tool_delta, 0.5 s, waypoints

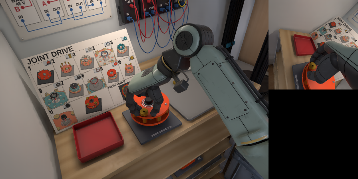R -8 392 383, 0 100 0, -95 0 32, 32, tips 19 31 148, 30 83 150, 8 82 150, -13 50 76. Base. Camera 504, -7 62 78, 99 11 0

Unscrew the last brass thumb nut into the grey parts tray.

R523516500500500500496t500500500i500497500m501495499r500498503 B500500500
